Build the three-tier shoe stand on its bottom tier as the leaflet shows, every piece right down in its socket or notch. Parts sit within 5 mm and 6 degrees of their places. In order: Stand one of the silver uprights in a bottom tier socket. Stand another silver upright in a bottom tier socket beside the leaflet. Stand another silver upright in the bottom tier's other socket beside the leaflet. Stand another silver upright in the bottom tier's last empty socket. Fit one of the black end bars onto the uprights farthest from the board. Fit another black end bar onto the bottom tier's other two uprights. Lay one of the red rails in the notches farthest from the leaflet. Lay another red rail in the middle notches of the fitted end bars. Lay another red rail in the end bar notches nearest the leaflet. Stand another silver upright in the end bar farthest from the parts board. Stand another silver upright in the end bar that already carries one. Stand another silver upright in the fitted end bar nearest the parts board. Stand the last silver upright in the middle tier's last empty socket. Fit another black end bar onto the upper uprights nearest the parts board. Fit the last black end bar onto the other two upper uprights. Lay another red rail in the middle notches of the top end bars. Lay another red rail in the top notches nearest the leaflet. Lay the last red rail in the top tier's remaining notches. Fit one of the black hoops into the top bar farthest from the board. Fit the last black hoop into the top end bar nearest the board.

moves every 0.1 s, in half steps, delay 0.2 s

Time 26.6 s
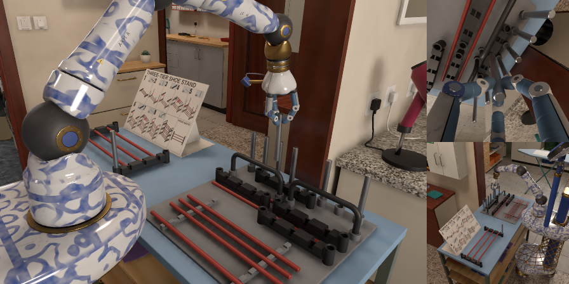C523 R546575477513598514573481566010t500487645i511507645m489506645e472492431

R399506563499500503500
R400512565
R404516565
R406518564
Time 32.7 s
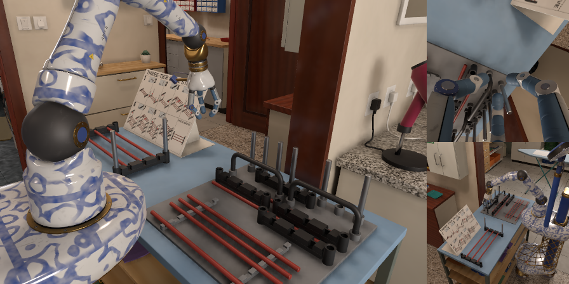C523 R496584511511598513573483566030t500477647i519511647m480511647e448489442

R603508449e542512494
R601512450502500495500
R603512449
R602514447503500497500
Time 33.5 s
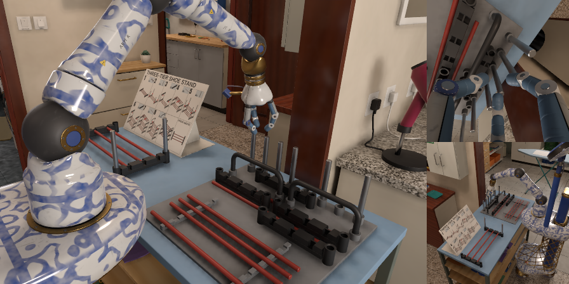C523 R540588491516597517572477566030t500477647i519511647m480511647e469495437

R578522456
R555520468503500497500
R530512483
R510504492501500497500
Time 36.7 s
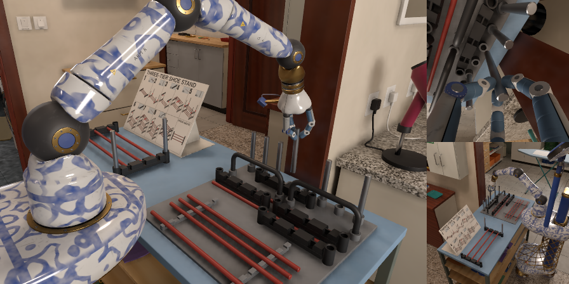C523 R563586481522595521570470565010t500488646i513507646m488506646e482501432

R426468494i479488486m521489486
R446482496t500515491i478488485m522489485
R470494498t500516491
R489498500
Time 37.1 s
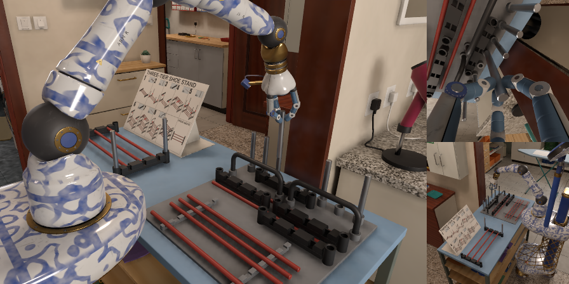C523 R550574480522595521570469565010t500489645i513507646m488506646e470489428

hold
hold
hold
B500504500
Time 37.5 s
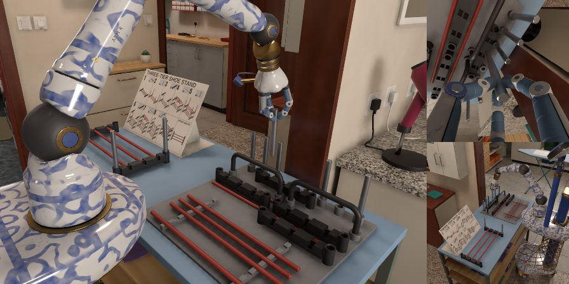C523 R546573480522595521570470565010t500489645i513507646m488506646e467487427

B500512500
B500522499
B500530499
B500538499
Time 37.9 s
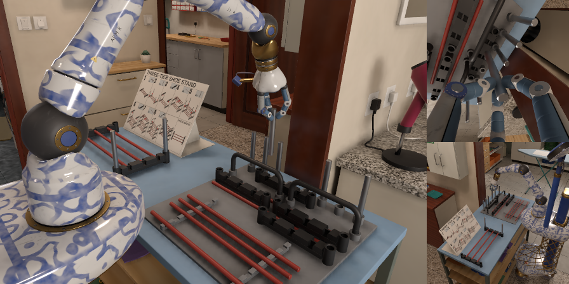C523 R544573482521595521570470565010t500489645i513507646m488506646e466487428

B500543500
R498500501 B500548499
B500551499
B500554499
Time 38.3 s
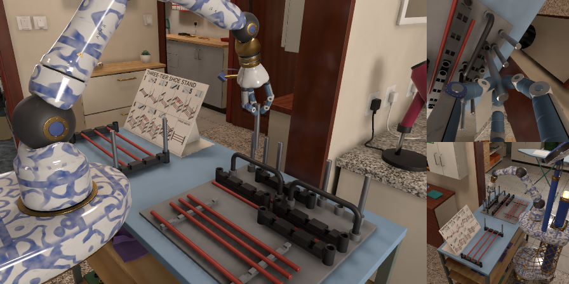C523 R533573494521595521570470565010t500489645i513507646m488506646e456487439

B500554499
B500552499
B500547499
B500542499
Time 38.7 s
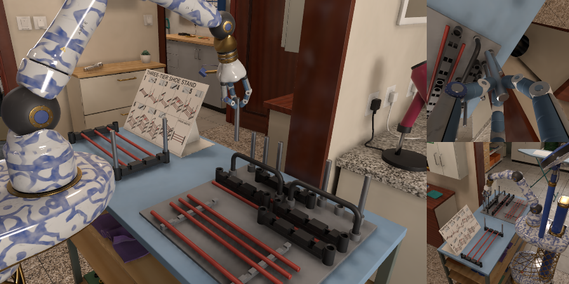C523 R518573510522595521570470564010t500489645i513507646m488506646e441487455

B500536499
B500528500
B500520500
B500511500
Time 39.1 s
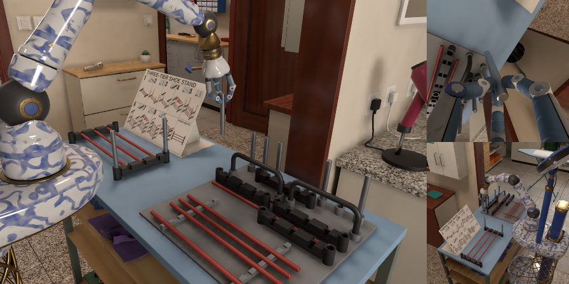C523 R507573522522595521571470564010t500489645i513507646m488506646e429487468

hold
hold
Rt500515492i477488484m522490486
hold
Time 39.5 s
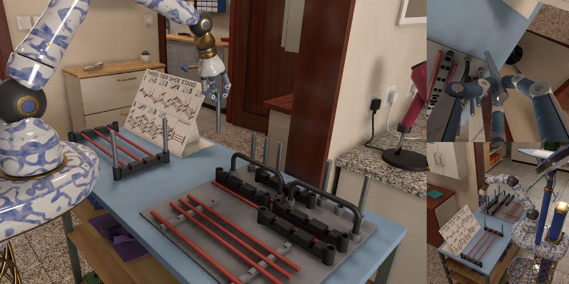C523 R505573525522595521571470564010t500489645i513507646m488506646e426487472

hold
hold
R479502514
R454502531
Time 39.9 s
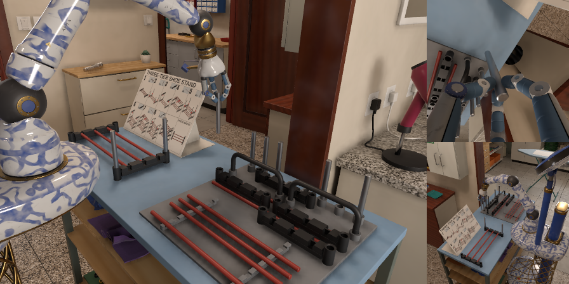C523 R505573525522595521571470564010t500488646i513507646m488506646e426487472

R428504548
R412506558
R403506563
R402508564
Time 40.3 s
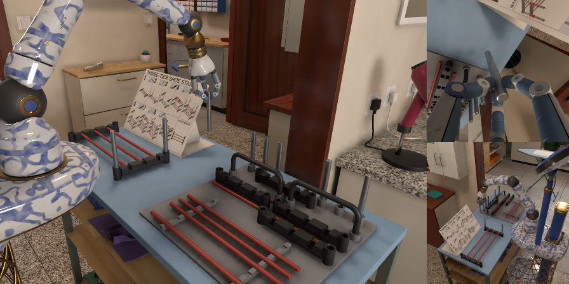C523 R494574532522595521570470564010t500488646i513507646m488506646e421486473

R403512563
R405516563
R405518567501500502500
R405520567
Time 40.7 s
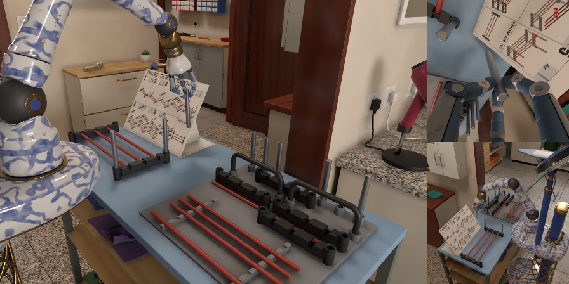C523 R474577545522595520571470564010t500488646i513507646m488506646e411484477

R407520568501498502500
R407520568
R407518566501500502500
R405516569501500502500
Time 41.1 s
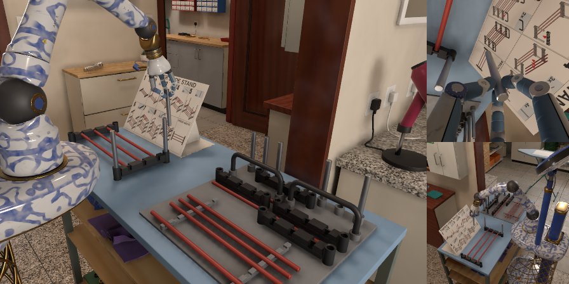C523 R454581558521596520571471565010t500488646i513507646m488506646e404485483

R407516566
R407516566
R405514567501500502500
R407514566
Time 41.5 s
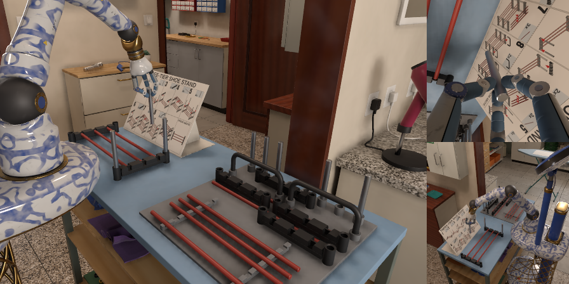C523 R434585572520596520571472565010t500488646i513507646m488506646e396490490

R405514569501498502500t500515492i477489484m522491486
R405514567
R407514566
R406514564
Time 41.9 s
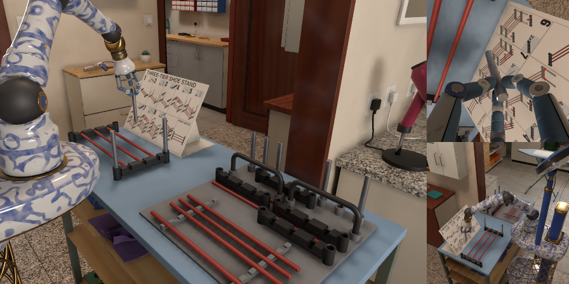C523 R414588586519596519571473565010t500488646i512507646m488506646e388497499

R415514559
R428512548
R447510535
R464508525
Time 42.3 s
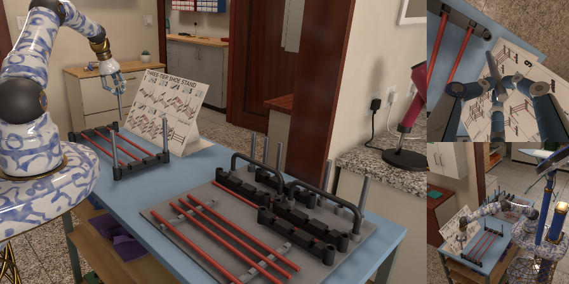C523 R396591599519596519571474565010t500488646i512507646m488506646e381509508

R483504512
R495500504
hold
hold
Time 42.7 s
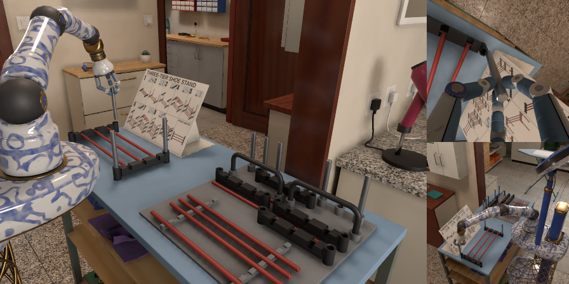C523 R390592603518596519571474565010t500488646i512507646m488506646e378516511

hold
R501500496497500503500
R499500492495500504500
R499502492494500502500
R499506496
R499510498
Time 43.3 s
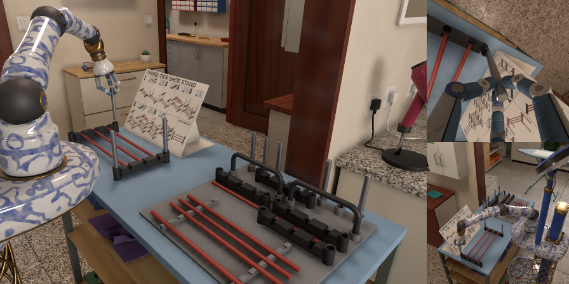C523 R389592603517597518571476566010t500488646i512507646m488506646e378516512

R502512499
R502510499
R500510500
R500512500
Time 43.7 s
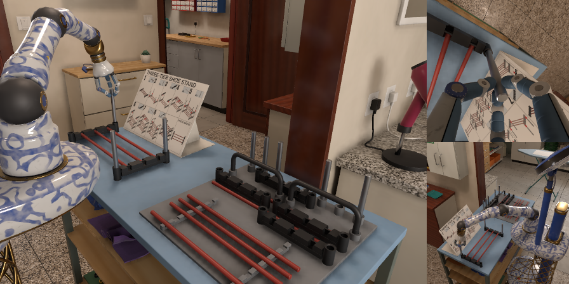C523 R389594602517597516571477566010t500488646i512507646m488506646e378517512

R500512500
R500512500
R500510500
R499512498
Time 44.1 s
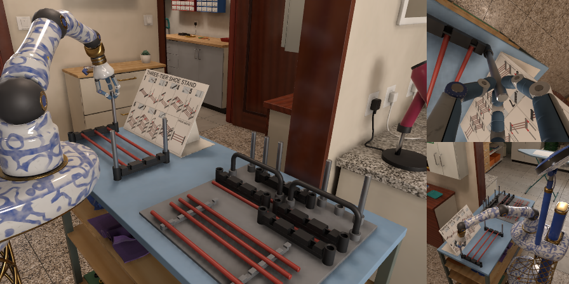C523 R389597602517597516571477566010t500488646i512507646m488506646e378518513

R499512498m523492486
R500508500
hold
hold
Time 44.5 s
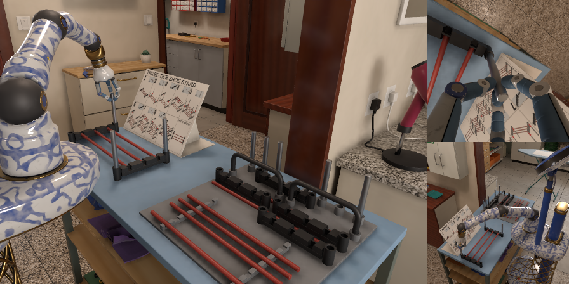C523 R389599602517597516572477566010t500489646i512507646m488507646e378519513

Rt500513493i478489486m521491487
Rt500507497i489494494m511496495
Rt500499500i499500500m501500500
Ri501500500m499501500
Rt500498500i501501500m499501500
Ri501501499m499501499
Rt500497499i502501499m498501499
Rt500494500i505503500m495503500
Rt500494501
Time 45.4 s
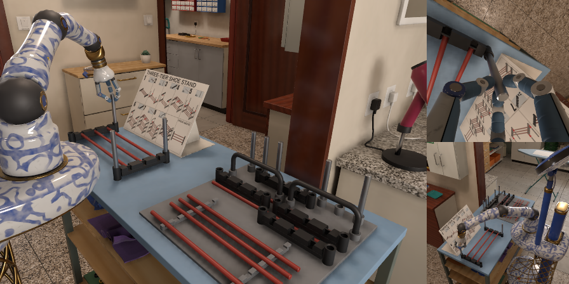C523 R389599602517597516572477566015t500486646i515509646m486508646e378519513

Rt500495501i502501501
hold
R499488498
R499468498t500499500
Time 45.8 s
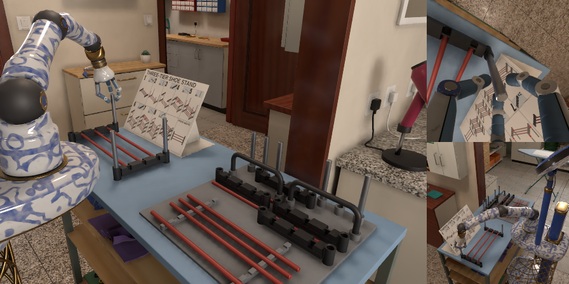C523 R389599602517597516572477566026t500480646i519511646m482511646e378519513

R509454488t500498500i501501500m499501500
R524450477
R547454458
R569462442m499500500e519430457
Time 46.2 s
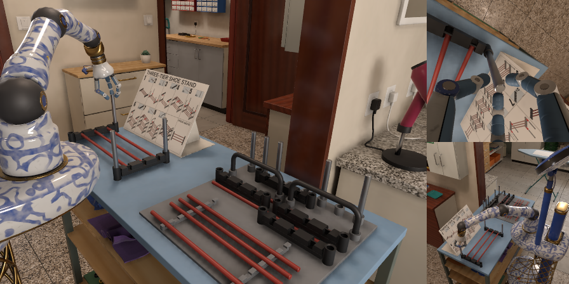C523 R390594601517597516571477566027t500478647i519511647m481511646e379516512

R583470433e524432454
R588476431
R592480430
R590482430
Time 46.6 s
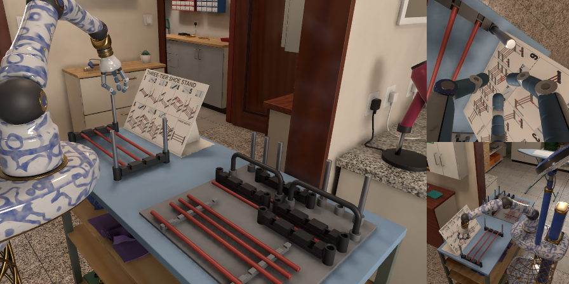C523 R402586591517597517571476566030t500477647i520511647m480512646e382502503

R589484433
R591488432
R593490434
R593492434500502500500
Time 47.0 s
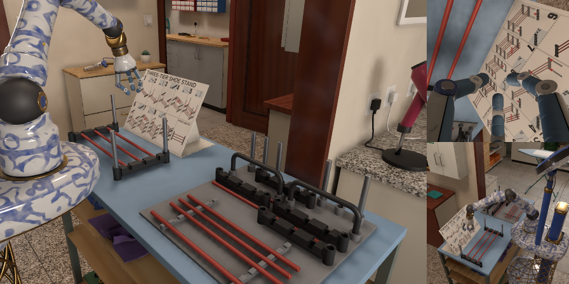C523 R421583577517597517571476566030t500477647i520511647m480512646e390492493

R594494436
R594496436
R595496437
R595498437
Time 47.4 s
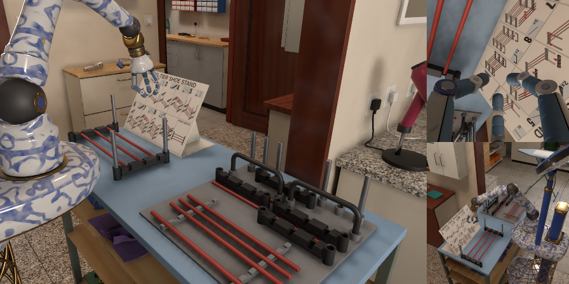C523 R441581563517597518572475565030t500477647i520511647m480512646e398486486

R597502437499500498500
R595504437
R597504439
R598506441
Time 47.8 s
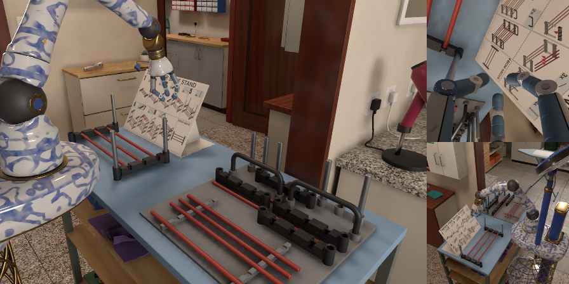C523 R460581550517597518571475565030t500477647i520511647m480512646e407484480

R596508441
R593510440e542512494
R595510439501502497500
R596512441
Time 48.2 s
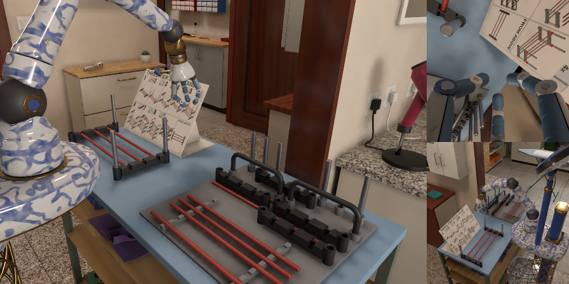C523 R481582538518597518571475565030t500477647i520511647m480512646e417486477

R596512441
R593514440
R595516439
R595516439
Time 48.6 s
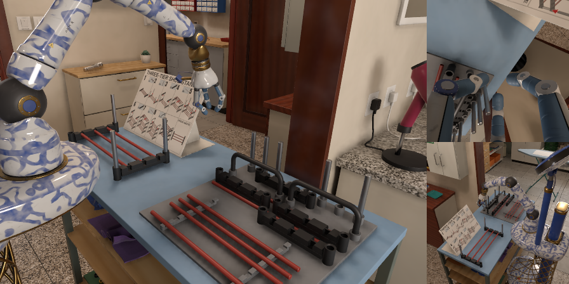C523 R501584526518597518572474565030t500477647i520511647m480512646e427490475

R595518439
R593518440501500497500
R592518441
R592520441
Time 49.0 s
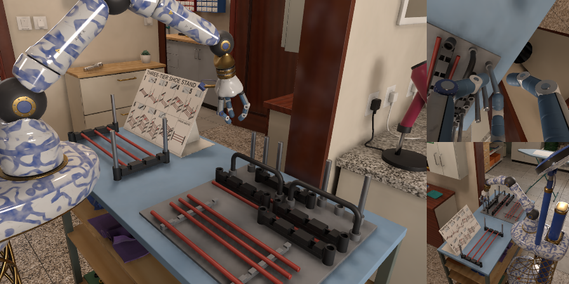C523 R521588514518597519572474565030t500477647i520511647m480512646e440497472

R578520450
R559518463
R533510480
R514504491
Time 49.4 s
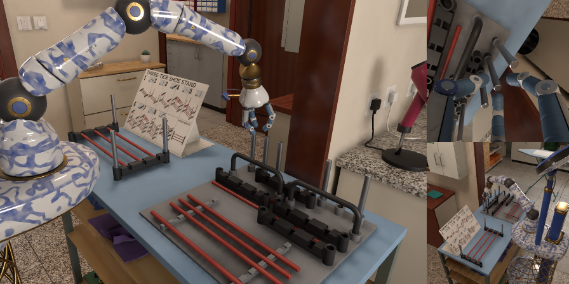C523 R540592502519596519571473565030t500477647i520511647m480512646e453508467

hold
hold
hold
hold
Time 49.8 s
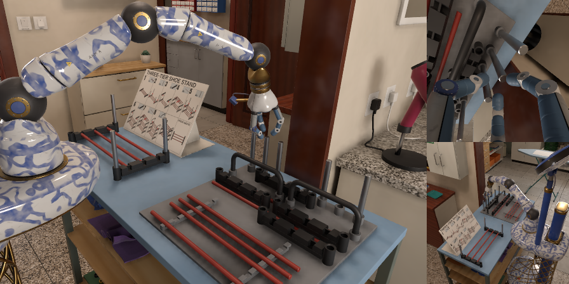C523 R544593499519596519571473564030t500477647i520511647m480512646e456512465

R506524511503498497500
R511544519
R510550518503500497500
R505540509
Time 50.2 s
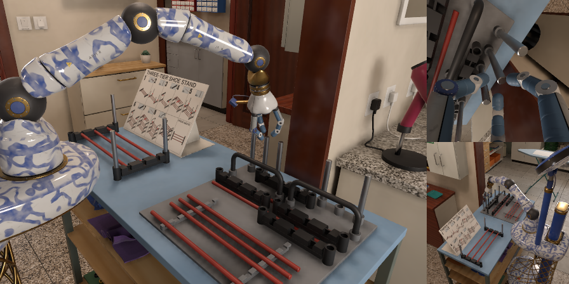C523 R545596500521596521571471565030t500477647i520512647m480512646e457513466

R503522501
hold
hold
Rt500503500i498498500m502499500
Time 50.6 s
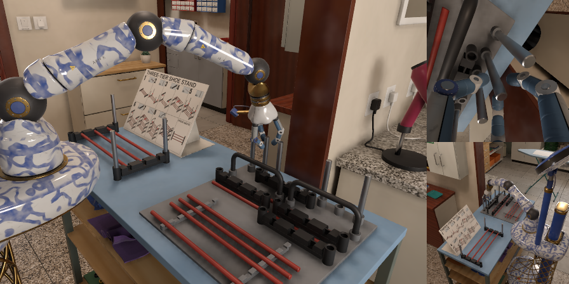C523 R546603502522595521570470564030t500477647i520512647m480512646e459517467

Rt500508500i493496500m507496500
Rt500502499i497498499m503498499
Rt500511495i486492493m514492493
Rt500503500i497498500m503498500
hold
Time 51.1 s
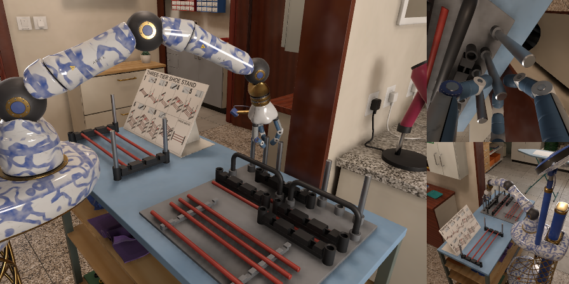C523 R546603502522595522570469564020t500482646i515509646m485509646e459517467

Rt500504498i493496497m507496497
Rt500514492i480488486m520488486
R500500500t500521486i472484476m528484476
R500490500i473485478m527485478
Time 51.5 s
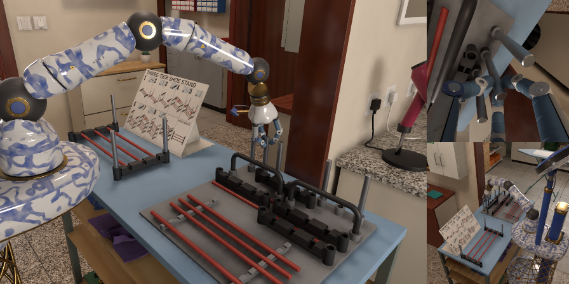C523 R546603502522595522570469564013t500485645i512507646m488507646e459517467

R500478500t500519488i474486479m526485479
R501472502
R500472500
R500472500
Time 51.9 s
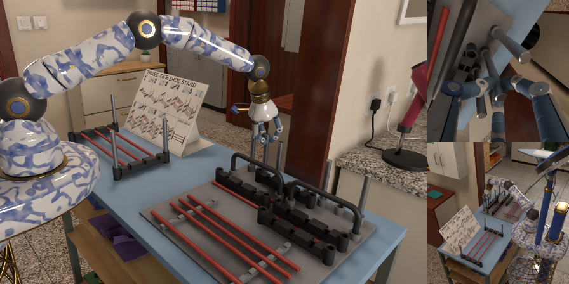C523 R546600502522595521570470564010t500487644i511506644m489507644e459516467

R500472500
R500482500
hold
R500500500
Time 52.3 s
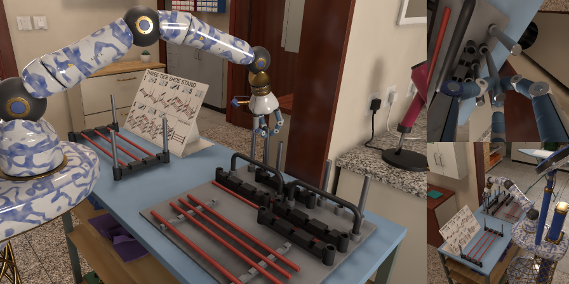C523 R546595502522595521570469564010t500487644i511506644m489507644e458514466

hold
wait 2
R498474501
R496444501
R491414503
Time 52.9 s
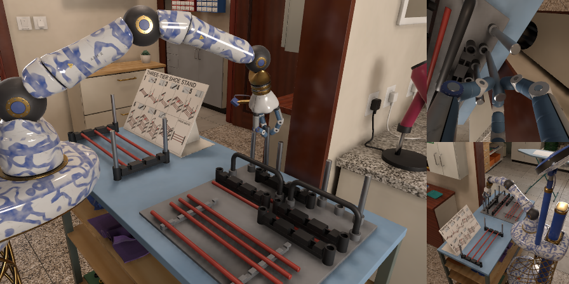C523 R546595502522595522570469564010t500487644i511506644m489507644e458514466

R485396505
R473390507499500503500
R462392511
R446400517
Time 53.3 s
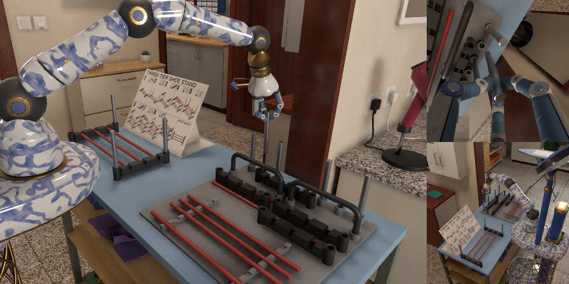C523 R544579503522595522570469564010t500487644i511506644m489507644e454508465

R430410524
R417428529
R406442533
R398460536
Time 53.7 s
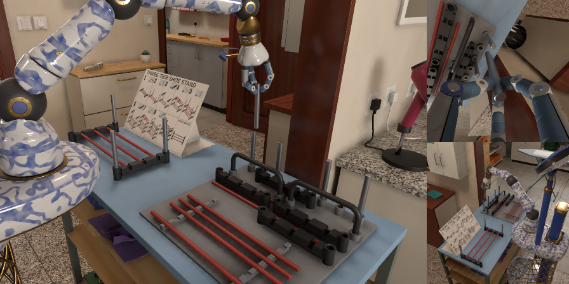C523 R534558506521595521570470565010t500487644i511506644m489507644e444497465

R393474539499500503500
R392488542
R392498544
R392506544499500503500
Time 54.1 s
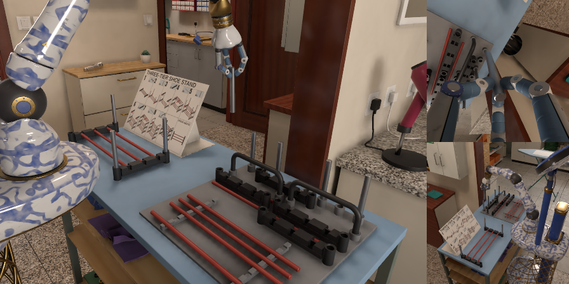C523 R513549513521595521570470565010t500487644i511506644m489507644e427484464

R392512544t500518489i474487480
R392518544
R394520543
R396522542
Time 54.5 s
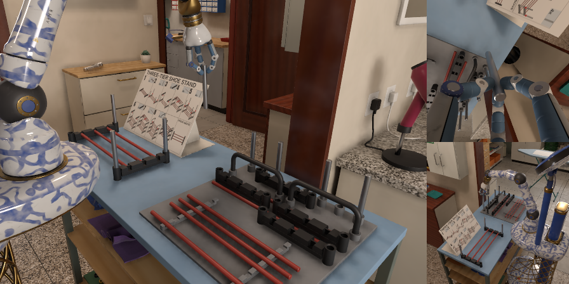C523 R490550522521596520570471565010t500487644i511506644m489507644e413478461

R396526542499500503500
R394530543
R397530544
R397532544
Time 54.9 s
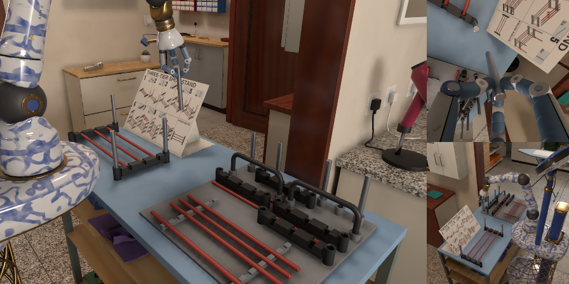C523 R468555531520596519571472565010t500487644i511506644m489507644e405475459

R398532542
R398534542501498504500
R396534541
R397534540
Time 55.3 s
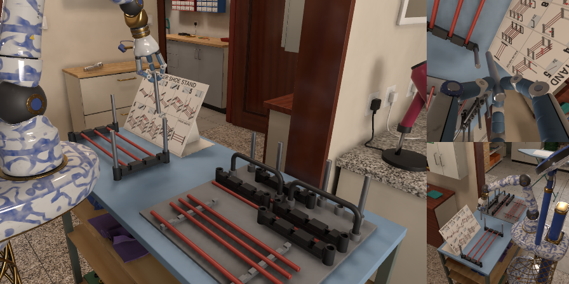C523 R447562540520596519571472565010t500487644i511506644m489507644e399474460

R396536541
R396536541499500503500e472512535
R396536541
R396534541i473488480m525484479
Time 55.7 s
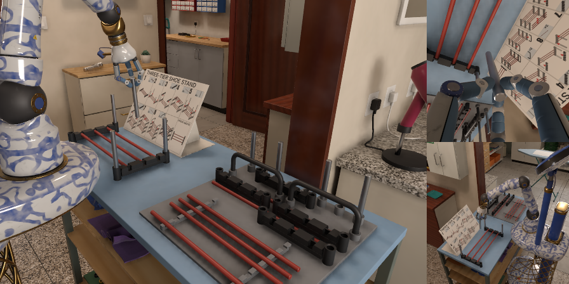C523 R425569548519596519571473565010t500487644i511506644m489507644e396475465

R397534538
R396534536
R394532537
R394532535
